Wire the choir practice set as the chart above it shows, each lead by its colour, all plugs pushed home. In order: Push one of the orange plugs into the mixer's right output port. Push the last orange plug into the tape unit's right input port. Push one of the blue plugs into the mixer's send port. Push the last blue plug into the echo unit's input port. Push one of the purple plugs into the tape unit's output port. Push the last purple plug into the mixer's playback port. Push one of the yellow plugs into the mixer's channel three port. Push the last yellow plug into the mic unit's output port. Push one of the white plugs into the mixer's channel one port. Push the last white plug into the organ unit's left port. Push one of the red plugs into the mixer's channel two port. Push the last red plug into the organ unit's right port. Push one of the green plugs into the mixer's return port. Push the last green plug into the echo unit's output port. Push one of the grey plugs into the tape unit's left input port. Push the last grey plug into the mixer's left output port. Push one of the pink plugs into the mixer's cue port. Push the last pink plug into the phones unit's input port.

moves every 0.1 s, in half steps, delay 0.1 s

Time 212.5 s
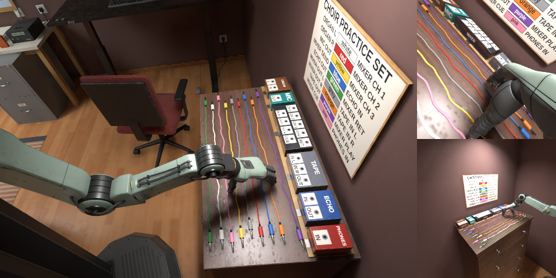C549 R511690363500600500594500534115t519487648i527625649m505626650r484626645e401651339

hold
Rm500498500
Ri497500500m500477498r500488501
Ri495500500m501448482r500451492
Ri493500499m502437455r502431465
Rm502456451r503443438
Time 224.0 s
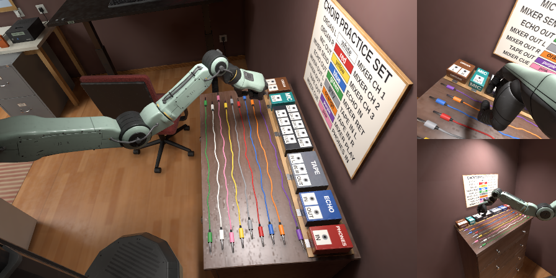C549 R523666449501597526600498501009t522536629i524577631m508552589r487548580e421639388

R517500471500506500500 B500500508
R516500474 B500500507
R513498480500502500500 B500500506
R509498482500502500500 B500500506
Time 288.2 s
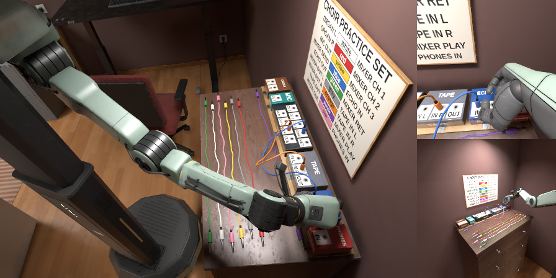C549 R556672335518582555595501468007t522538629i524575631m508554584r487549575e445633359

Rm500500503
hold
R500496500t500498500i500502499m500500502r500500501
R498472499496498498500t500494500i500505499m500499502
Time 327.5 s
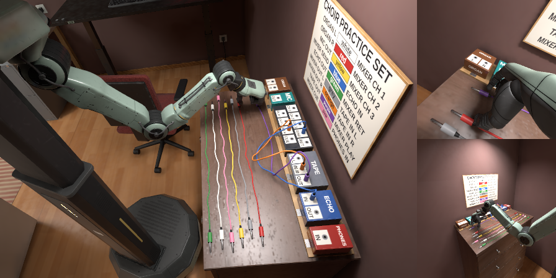C549 R525689465494596526600504509046t519512648i520601649m508552589r487548579e424672425

R494518499
R485512499
R476510499t499501500
R475504500t498502500
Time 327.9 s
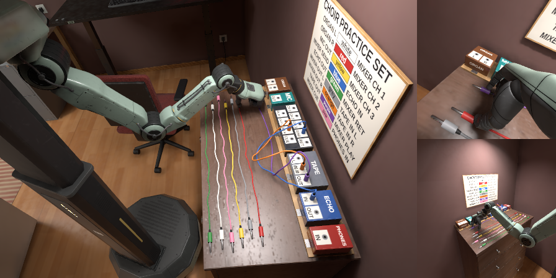C549 R523692465494596526600504509047t519510648i520602649m508552589r487548579e422674424

R478498500t501500500i500497500
R489490499t501500500i500496500
R498484499i500496500
R503486499t499500500
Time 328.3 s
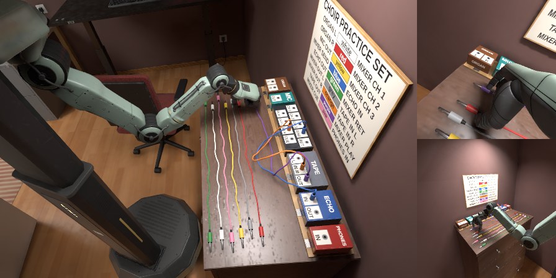C549 R519691465495596526600503508046t519512648i520601648m508552589r487548579e419676424

Ri499500500
Ri500501500
hold
Rt501500500
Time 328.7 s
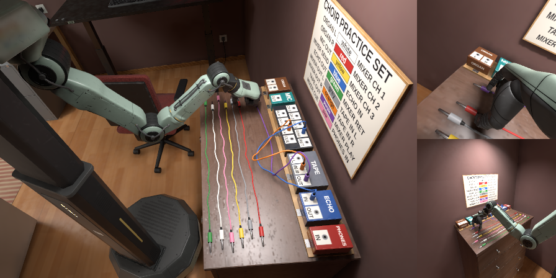C549 R520689465494596526600504509045t518512648i519600648m508552589r487548579e420675424

R502496501t501500499i500499497
R503478499499500497500t501504493i500495491
R508456497500502491500t502508486i502492486
R523448491500502482500t502510483i502492486
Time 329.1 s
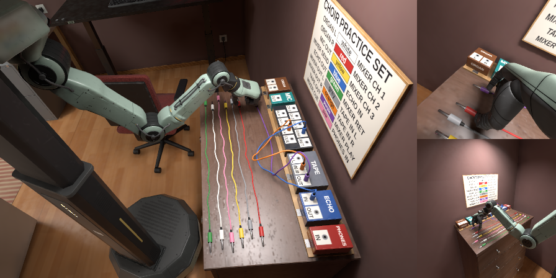C549 R520687465495597526600503509042t519513646i520597644m508552589r487548579e421675424

R535458484500504475500t502509488i502492491
R540498476500508478500t501509495i501491497
R537538472502510483500t500510499i501490500
R525556479503508490500i500495500
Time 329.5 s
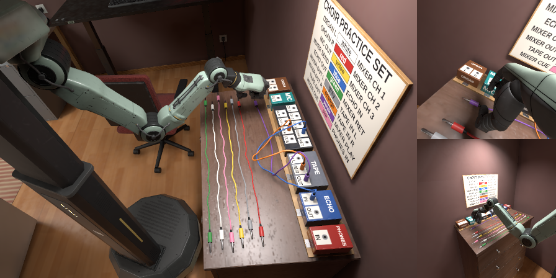C549 R528679461511596526599487505024t522526629i522585630m508552589r487548579e421675424

R510552489i501495500
R502534496499502497500t501499500
Rt500500499
Rt500502500
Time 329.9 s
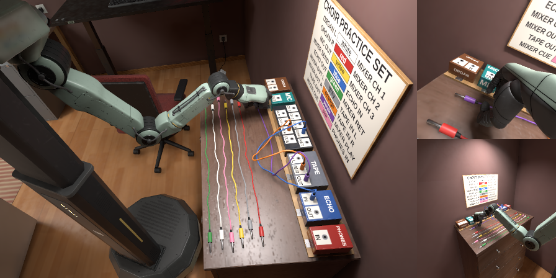C549 R532689459516595526599483501013t522533629i523578631m508552589r487548579e416677422

Rt500500499i500498499
R501502503t500501500i500498500
R502508514500498500500t500504500i500497500
R502514526500494500500
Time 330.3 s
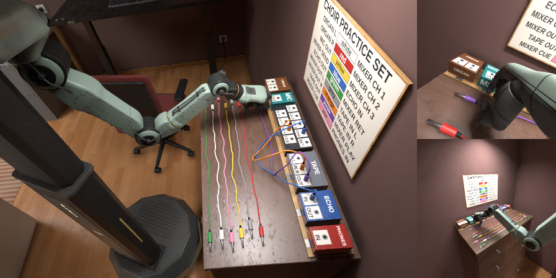C549 R532690459516595526598483501011t522533629i524576630m508552589r487548579e416677422

R502522530500492500500t500504500
R502526526500494500500t501503498i501496498m500500499r500500499
R502524514500496500500t500499500i500499500m500501500r500500501
R500522504r500500501
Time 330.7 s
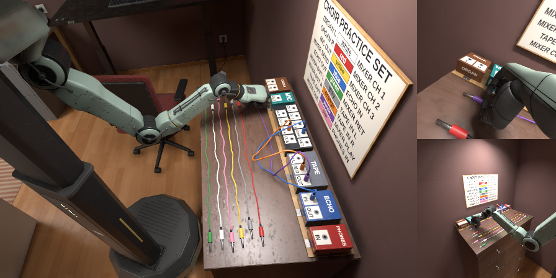C549 R532694465515595526598483506005t522539628i524573630m508552589r487548579e416677423

R500522500t500503499i500497499m500500499r500500499
R502522501501500503500t500502500i500501500m500500501r500501500
R504514500r500500501
Ri499505502r500500501
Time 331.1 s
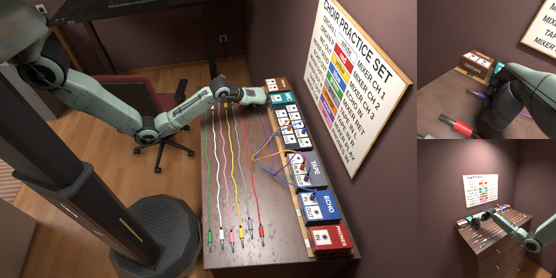C549 R532698465516595527598482506002t522540628i524570629m508552589r487549579e415678423

Rt500499501
Ri499505501
Rt499497502
Rt500500501i500500501
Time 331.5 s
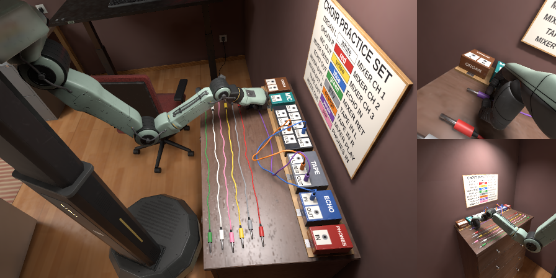C549 R532698465515595527598482507002t523541628i524572631m508553590r487549580e415678423

Rt499504501i500496500
Rt500504501i501495500
R503502499t500499501i501498500
Rt501506497i501493496m500500498r500500498
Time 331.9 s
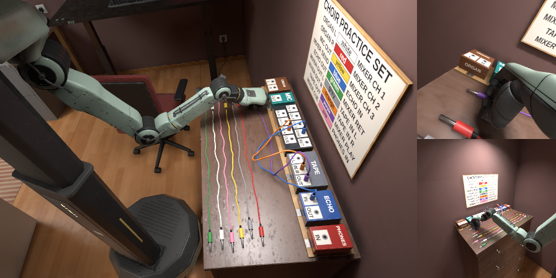C549 R532698465515595527598482506000t522543629i524570631m508553590r487549580e415678423

Rt502514492i503487491m500499496r500500496
Rt503520488i504482488
Rt502519489m500500496r500500496
Rt502520489i503481488m500500496r500500497
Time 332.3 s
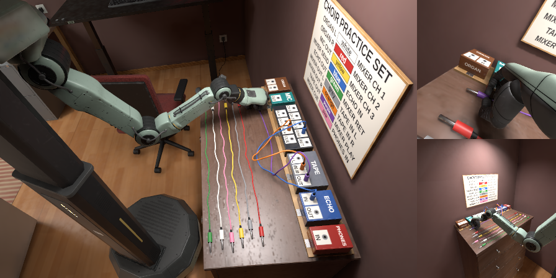C549 R532698465515595527598483506000t523543628i526569630m508552586r487549577e415678423

Rt501516492i503484491m500500496r500500497
Rt501512494i502488494m500500496r500500497
R500498500t500509496i501491495m500500496r500501497
R500492500m500500496r500501497
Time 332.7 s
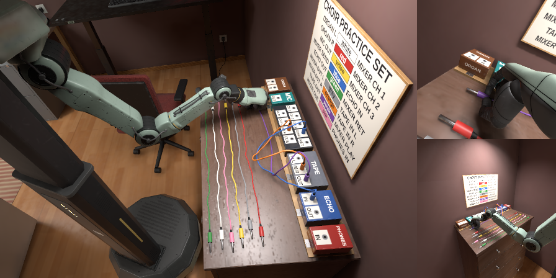C549 R532698465515595527598483506000t523543628i526569631m508552581r487549573e415678423

R502480501t501509496m500500497r500501497
R503458499498500499500
R504440497494500499500t501510495i502490495m500501498r500501498
R509426496483500498500i502491495r500502498
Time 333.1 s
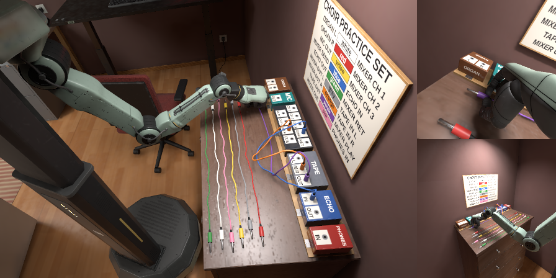C549 R532694465515595526598482506000t522543628i524569631m508552577r487550569e417677423

R515420492471500494500i502490495m500502499
R517428489465500493500t502512494i502488494
R518444487464502495500t502514492i502486492
R521454486463502497500t502516491i503484491
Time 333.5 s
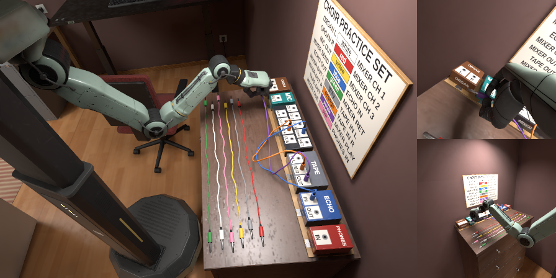C549 R535678462519598508597480510000t522543628i524569631m508554576r487552567e424672428

R521456486463502497500t503518490i504483489
R522456484463502497500t503520489i504481488
R523456482462502496500
R523456478462502498500
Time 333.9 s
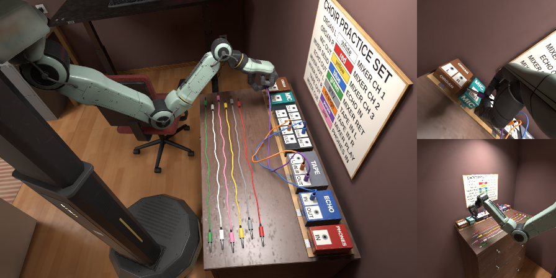C549 R540667458522596481597480514000t523543628i524568631m508554576r487552567e432665435

R523456478462504498500t503520488
R526458475462504498500t502518489i503483489
R525462474462504498500t502519489i503482489
R525466474463502497500t502517490i503484490
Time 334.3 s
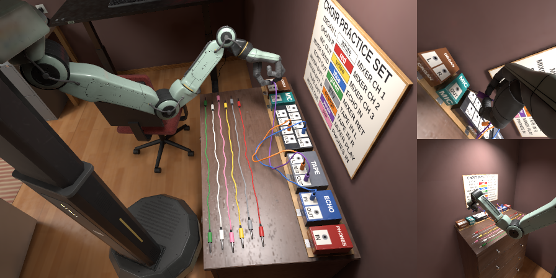C549 R546657451522586454597484516000t523543628i525569631m508554576r487552567e438658440

R523472474463502497500t502519489i502482488
R520480474462502498500t503520488i504481488
R519488476462502498500
R516498477463500497500
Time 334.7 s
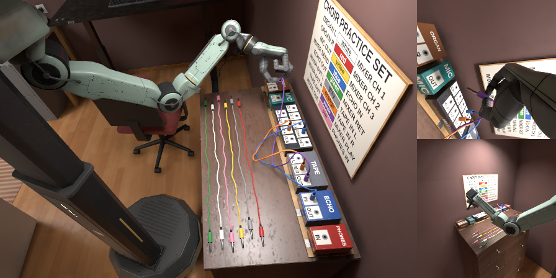C549 R551650444522570432597487518000t523544628i525569631m508554576r487552567e441653444

R513506480465498498500
R509516482464498499500
R508524484462498500500t502516491i503484491m500500499
R506540485462498500500t501512493i502488493
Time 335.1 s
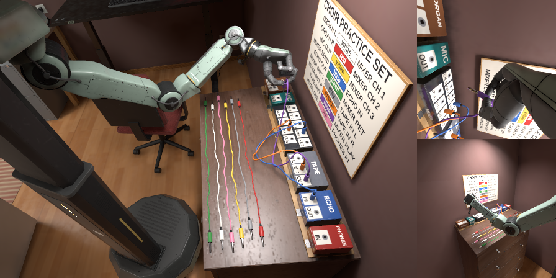C549 R554651439523548415597492522000t523544628i524569631m508554576r487552567e440654444

R503552486466498500500t501510495i501490495
R501560489475498500500t501512493i501488493
R501558494485498499500t502514492i503487492
R499536497t502511494i502490494
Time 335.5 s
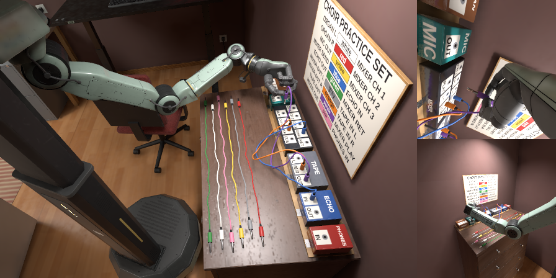C549 R555660436524526406597498524000t523543628i525569631m508554575r487552567e437658444

Rt501510495
Rt501509495i500491495
Rm500500501
hold
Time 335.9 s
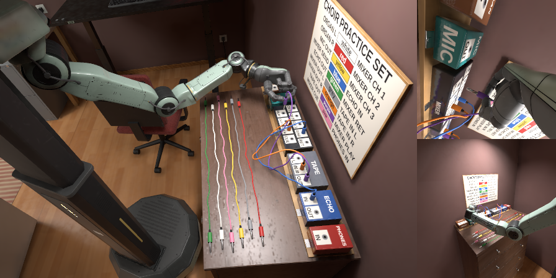C549 R555665435524523406597498525000t523543628i525569631m508554575r487552567e436659443

hold
R500506500499500502500
R500512500
R500514500
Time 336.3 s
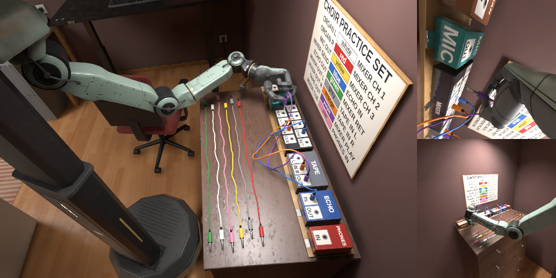C549 R555665435524523406597499525000t523543628i524568631m508554576r487552567e436659443

R500518500501500503500
R502518501
R502514501
R500512500
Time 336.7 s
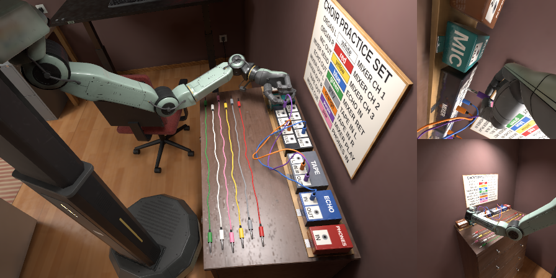C549 R556669435524523406597500525000t523543628i524568631m508554576r487552567e436659443

R498512499
R500510500
R500508500
hold
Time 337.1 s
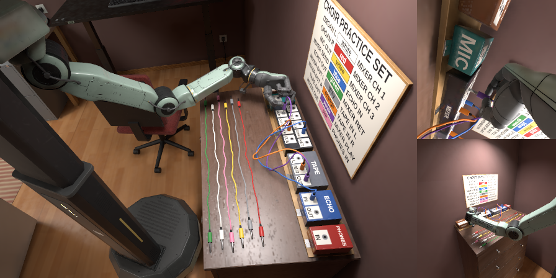C549 R556672435524523406597500525000t523543628i524568631m508554576r487552567e436659443

hold
hold
R499504502
R499508502
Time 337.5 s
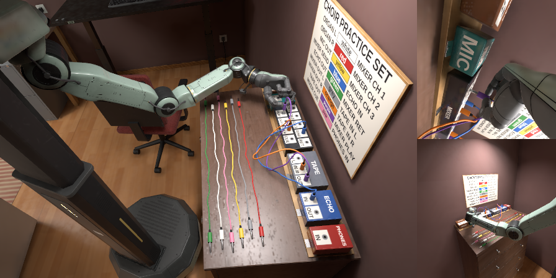C549 R556672435524524406597500525000t523543628i524568631m508554576r487552567e435659443

R500510500
R498512499t502511495
R498512499t502513494i502489494
R500512500t503515492i503487492
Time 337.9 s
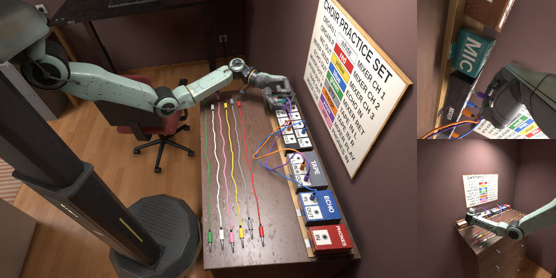C549 R555674435524524406597500525000t522543628i524569631m508554576r487552567e435659443

R500512500t503517491i503485491
R500512500t503519490i503483490
R498516499t503520488i502481488
R498520499
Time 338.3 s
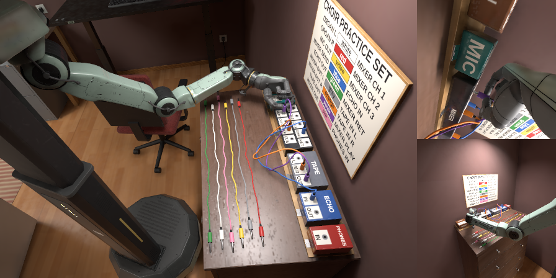C549 R555675435524524406597499525000t522544628i527569631m508554576r487552567e435659443

R500522500
R500524500
R500528500
R500530500
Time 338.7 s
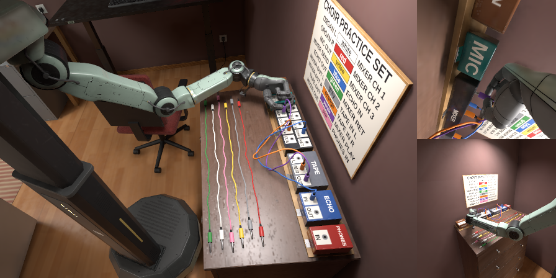C549 R555676435524524406597499525000t520544628i525569631m508554576r487552567e435659443

R500530500
R500526500
R500524500
R500526500
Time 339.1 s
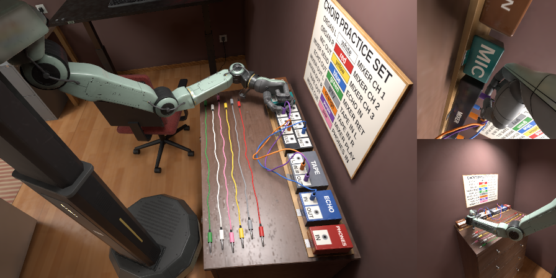C549 R555679435524524406597499525000t520544628i525569631m508554576r487552567e435659443

hold
hold
hold
R502518501t503510495i502489494
R502510501t501500500i500499500
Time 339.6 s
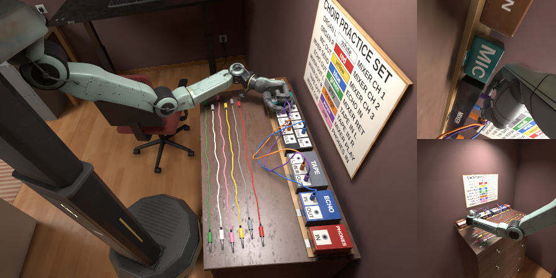C549 R555679435524524406597498525000t519544628i525569631m508554576r487552567e435659443

R500506500t500499500i500501500
R501500498
R501494498t500499500i500501500
R499492497i500502500
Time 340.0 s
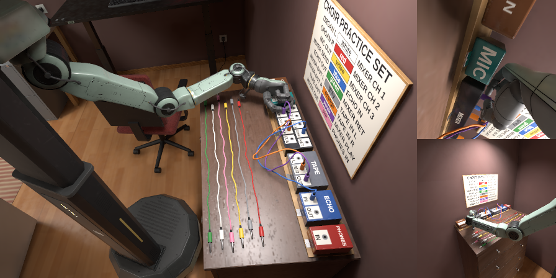C549 R555679436524524406597500525001t519542628i525570631m508554576r487552567e435659443

R499492502t500495500i499506500m500500501r500500501
R499492506t502492501i499508499m500499506r500498506
R497486514t503494500i499505499m500500507
R492480523t503499500m500500507r500499506
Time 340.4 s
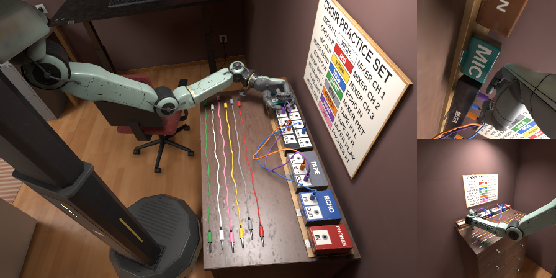C549 R555677436524524406597500525010t520536629i524577631m508554580r487550571e435659443

R491468531i500499500m500500506r500499506
R490454536m500499505r500499506
R492446532502502501500m500499504r500499504
R491440527507502499500m500499503
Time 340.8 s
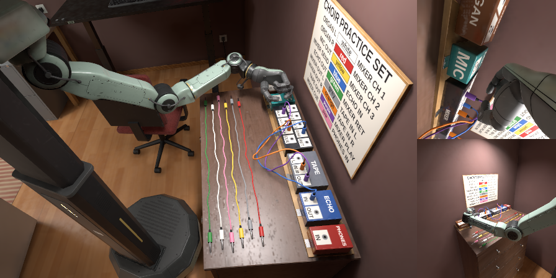C549 R553669443524524406597500525010t522536628i524577631m508553587r487549578e435658447

R485432524516504499500
R477430522528506499500
R473444517534508500500
R472464510536508501500
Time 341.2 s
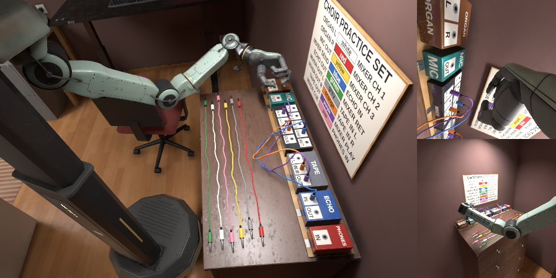C549 R549655449522538410598496521009t522536628i524577631m508552589r487549579e436655450

R471482508536508501500r500500501
R469492507536508501500
R464500508536508501500
R459506510537508499500
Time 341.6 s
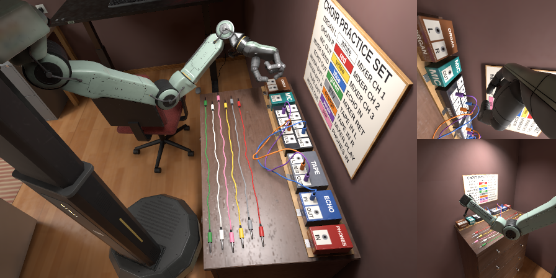C549 R542653451517562423599491515009t522536628i524577631m508552590r487549580e436655450

R454514510536506501500
R452520511538506502500
R448526509538506502500
R446532508537504503500
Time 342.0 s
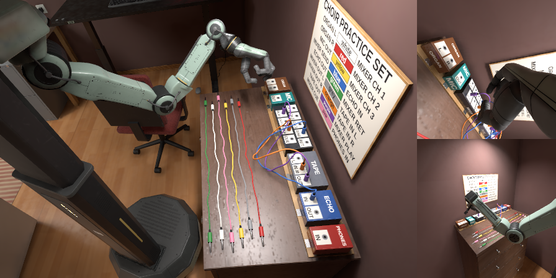C549 R532657455514581443599488507009t522536628i524577631m508552590r487549580e433660447

R447534506537504503500
R446536504537506503500
R446536504537506503500
R446538504537506503500
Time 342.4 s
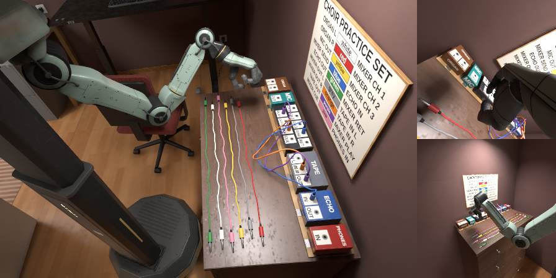C549 R519665457512594468599488501009t522536628i524577631m508552590r487549580e425668441

R448536500537506503500
R451536499536506505500
R451536499537506506500
R452538497537506506500
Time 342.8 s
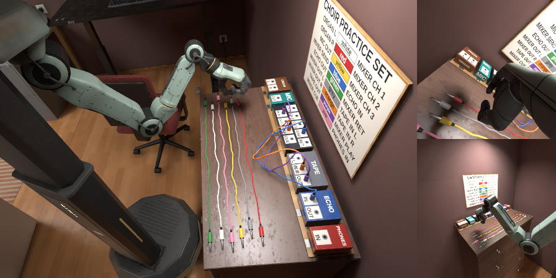C549 R508673459509599495599491494009t522536628i524577631m508552590r487549580e416675433

R454544498537506506500
R455552499535504507500
R469560499525502504500
R482558500515502501500
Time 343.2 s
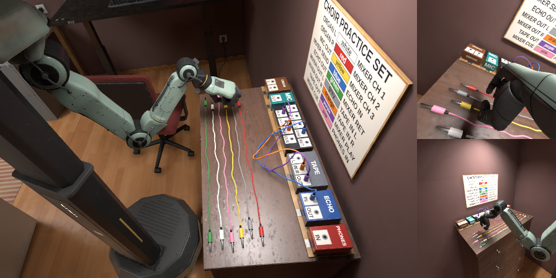C549 R498683460505598521599497489009t522536628i524577631m508552590r487549580e403682424

R491536500506502501500
hold
hold
hold
R503506515500496500500t500503500i500497500
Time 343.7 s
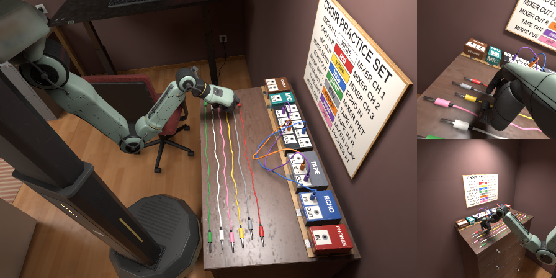C549 R496690460505597525599498488009t522536628i524577631m508552590r487549580e396685421

R505514530500492500500t500503499i500496499m500500499r500500499
R504522531500492500500t500500501i500499500m499500500
R504526527500492500500t500499500i500499500
R502526514t500504498i501494498m500500498r500500498
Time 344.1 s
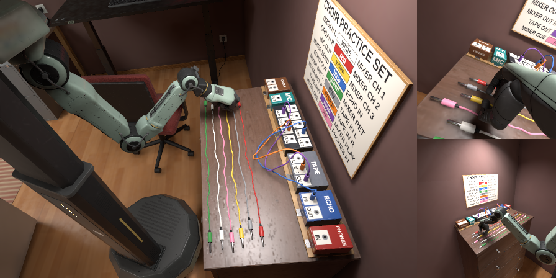C549 R497693465503597525600499492005t522538628i524574630m508552589r487549579e397685422

R500522504t500499500i500499500m500500501r500500501
R500516500t500501500i500499500m500500501r500500501
R500512500t500499501i500503501
hold
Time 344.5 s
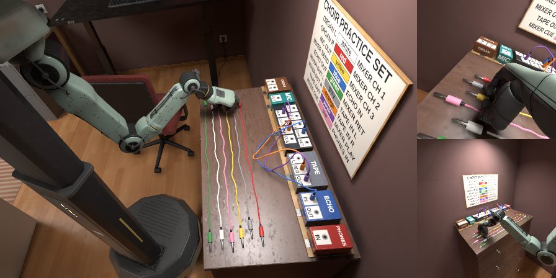C549 R497697467503597525600499495004t522539628i524572630m508552589r487549579e395685421

hold
Ri499501500
hold
hold
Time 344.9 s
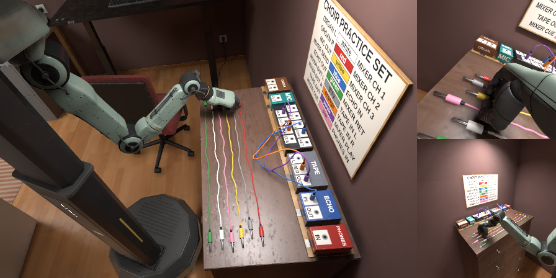C549 R497698467503597526600499495005t522539628i524574630m508552590r487549580e395685421

hold
hold
Rt500501500i500499500
Rt500505500i501496500
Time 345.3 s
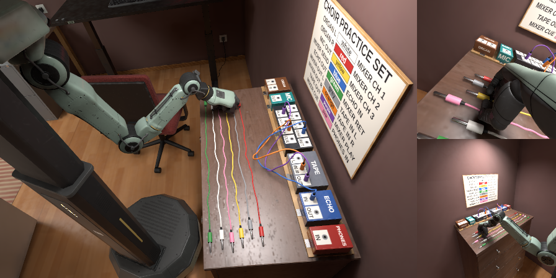C549 R497698467503597526600499495005t522539628i524574630m508552590r487549580e395685421

Ri501495500
Ri501495500
Rt500500499i500498499
Rt501509495i501490495m500500497r500500498
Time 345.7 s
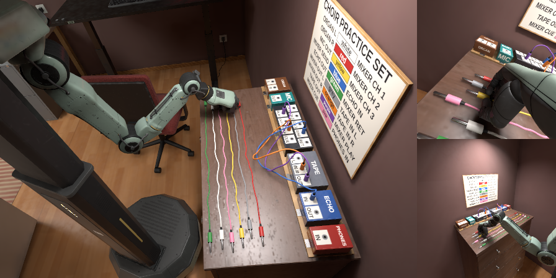C549 R497698467503597526600499495000t522542629i525570631m508552590r487549580e395685421

Rt502517490i503484490m500500496r500500496
Rt503520489i504481488m500500496
Rm500500496r500500496
Rt502520489m500500496r500500497
